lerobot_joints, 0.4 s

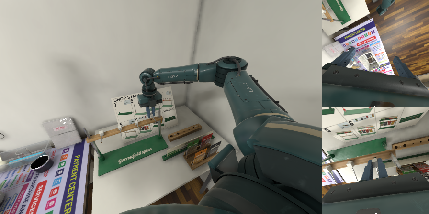R joints 106 47 -111 92 -80 81 51, 503 -263 235, 0 0 -100, -17 -98 0, 15. L joints 164 53 -125 94 -48 115 -99, 337 318 553, 0 0 -100, -68 73 1, 110. Torso joints 440. Base. Head -35 35. Camera 101 -50 604, 67 -46 -58, -57 -82 0
{"right_j1.pos": 105.6, "right_j2.pos": 47.4, "right_j3.pos": -110.9, "right_j4.pos": 91.5, "right_j5.pos": -79.6, "right_j6.pos": 80.7, "right_j7.pos": 51.4, "right_grip.pos": 14, "left_j1.pos": 163.8, "left_j2.pos": 53.2, "left_j3.pos": -125.2, "left_j4.pos": 94.5, "left_j5.pos": -47.8, "left_j6.pos": 115.2, "left_j7.pos": -99.4, "left_grip.pos": 100, "t1.pos": 439.9, "forward.pos": 0.0, "left.pos": 0.0, "turn_left.pos": 0.0, "pan.pos": -34.8, "tilt.pos": 35.5}

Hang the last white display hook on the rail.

{"right_j1.pos": 104.2, "right_j2.pos": 47.3, "right_j3.pos": -111.3, "right_j4.pos": 91.5, "right_j5.pos": -80.6, "right_j6.pos": 79.2, "right_j7.pos": 51.6, "right_grip.pos": 0, "left_j1.pos": 163.8, "left_j2.pos": 53.2, "left_j3.pos": -125.2, "left_j4.pos": 94.5, "left_j5.pos": -47.8, "left_j6.pos": 115.2, "left_j7.pos": -99.4, "left_grip.pos": 100, "t1.pos": 439.9, "forward.pos": 0.0, "left.pos": 0.0, "turn_left.pos": 0.0, "pan.pos": -34.6, "tilt.pos": 35.4}
